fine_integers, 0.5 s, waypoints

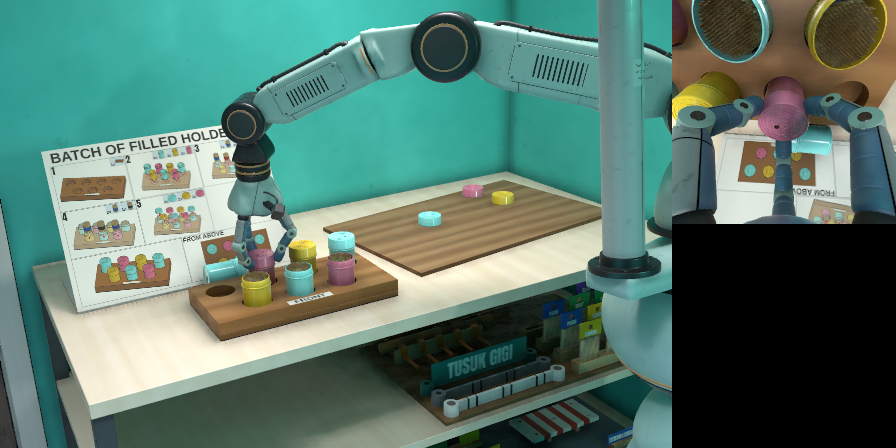R 474 505 82, 9 -3 -100, 44 90 1, 44, tips 0 -30 146, 25 15 145, -27 15 145. Base. Camera -816 958 602, 86 -40 -33, -44 -90 -5
47442,50451,8198,6936,29720,-122,4384,0,-2995,14552,2503,1498,14536,-2677,1492,14544,0,0,0

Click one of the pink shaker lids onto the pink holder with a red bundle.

47441,50257,9809,6932,29704,-127,5020,0,-3396,14586,2877,1706,14567,-3006,1708,14568,-50,-12,1
